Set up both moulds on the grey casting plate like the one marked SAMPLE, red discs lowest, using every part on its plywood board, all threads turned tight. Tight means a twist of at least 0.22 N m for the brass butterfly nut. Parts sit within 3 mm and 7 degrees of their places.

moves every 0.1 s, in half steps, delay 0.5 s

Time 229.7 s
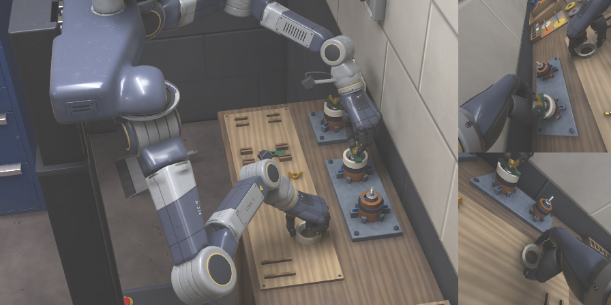C540 R534818561499600505599500514037t515511624i514581625m506545565r490542557l479541552e478762481 L566797610501600500461500592003t516465623i515438625m506456572r490460563l479461557e498732682

L497500500500528500500i500501500r500499500
Lt500501500m500500501r500500501l500500501
L496498501i500499500m500500502r500500502
Lt500501500l500500502
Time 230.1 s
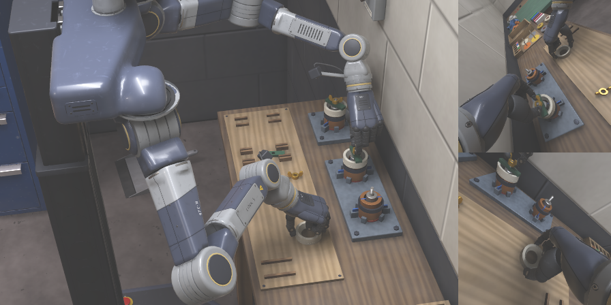C540 R534818561499600505599500514037t515511624i514581625m506545565r490542557l479541552e478762481 L566797610501600500496500600005t515467624i515437625m506456568r490460561l479460555e502735675

Lt500501500m500500502r500500502
L499500501500496500500t500503500i500499500m500501504r500501503l500501503
L499500501500474500500i500499500r500501503e489494524
L499496501500454500500i500499500m500500502l500500502
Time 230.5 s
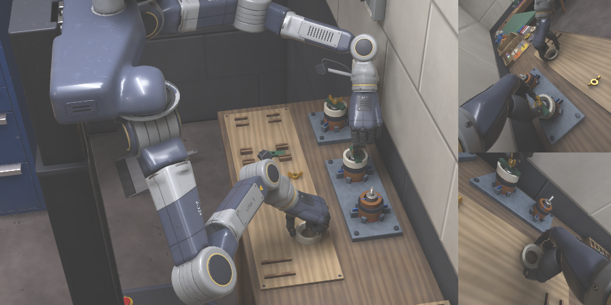C540 R534818561499600505599500514037t515511624i514581626m506545565r490542557l479541552e478762481 L566797610501600499508501600007t515468624i515437625m506456569r490459561l479460556e504735671

L497484503500464500500m500499501r500500502l500500501
L497474500500482500500m500499501
L499478499499478499500
L499486499499464499500
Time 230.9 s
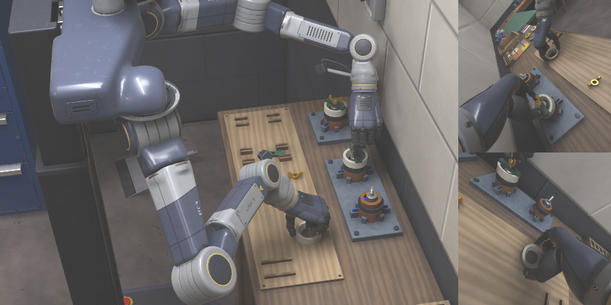C540 R534818561499600505599500514037t515511624i514581625m506545565r490542557l479541552e478762481 L566797610500600500500500600009t515471624i515435625m506457573r491460565l479461559e503735674

L499492501500452500500e487472527
L499496501500446500500e489460524
L497498500500444500500
L496498498500444500500
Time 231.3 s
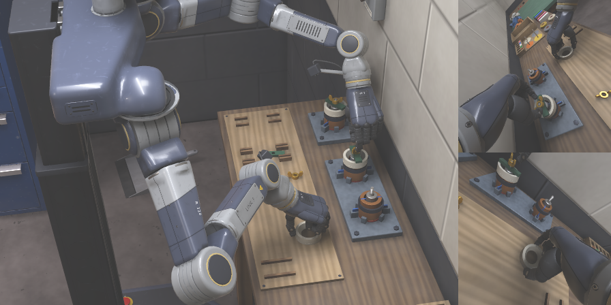C540 R534818561499600505599500514037t515511624i514581626m506545565r490542557l479541552e479763481 L566793610500600500478500597011t515471624i515435625m506456574r491460566l478461559e500732680

L497496497500444500500e509438495
L497498497500444500500
L497498500499442501500
L497498500499442501500
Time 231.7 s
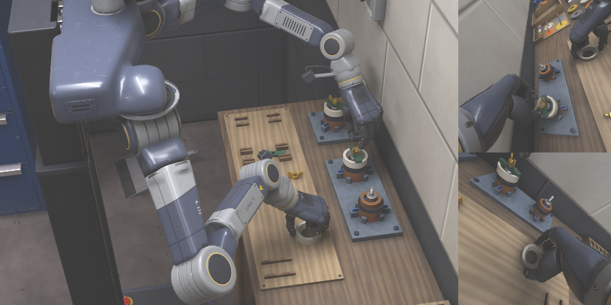C540 R534818561499600505599500514037t515511624i514581625m506545565r490542557l479541552e478762481 L566793610500600501442500582011t515471624i515435625m506456574r491460566l478461559e498725685

L497498500500442500500e516486474
L500500500499442499500
L500498500499442499500
L497498500500444500500e521504464
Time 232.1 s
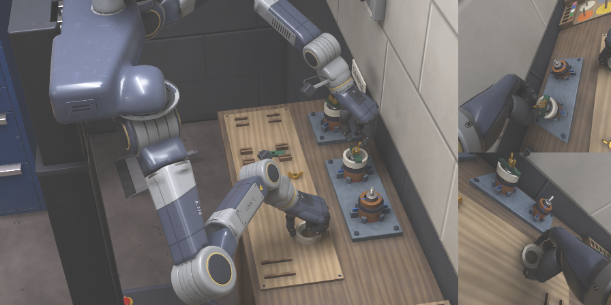C540 R534818561499600505599500514037t515511624i514581626m506545565r490542557l479541552e478762481 L565792610500600501414500551011t515471624i515435625m506456574r491460566l478461559e500713683

L497498500501444501500
L497500500500444500500
L497500500500444500500e523510451
L497500500500442500500
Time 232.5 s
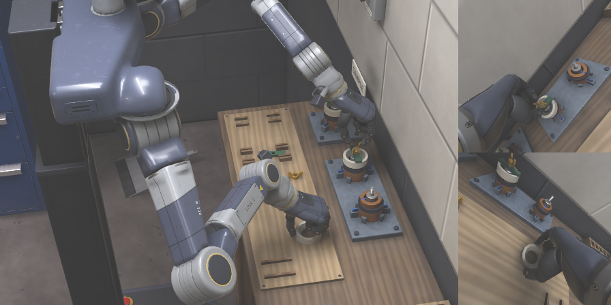C540 R534818561499600505599500514037t515511624i514581626m506545565r490542557l479541552e479762481 L566792610500600500401500510011t515471624i515435625m506456574r491460566l478461559e503712677

L497498500500442500500
L497500500501444501500e517516448
L499500501501446501500
L497498500500444500500e513512449
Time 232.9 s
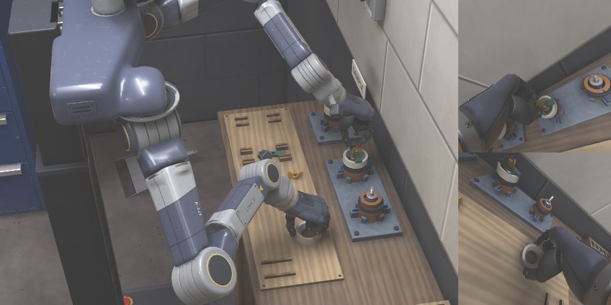C540 R534818561499600505599500514037t515511624i514581626m506545565r490542557l479541552e479763481 L565792610500600501405500469011t515471624i515435625m506456574r491460566l478461559e508713668

L499498501500444500500
L499500501500444500500
L497500500500444500500
L497498500500444500500e506516445
